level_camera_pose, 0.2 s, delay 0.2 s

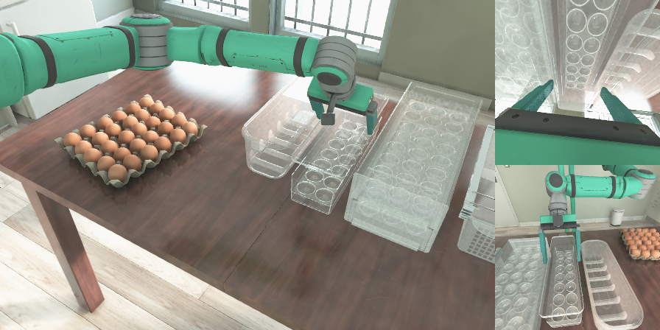R 240 579 847, 29 82 49, -86 0 51, 118. Camera 726, 0 65 76, 100 0 0
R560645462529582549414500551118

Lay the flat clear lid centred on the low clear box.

R560656462529582549414500551110
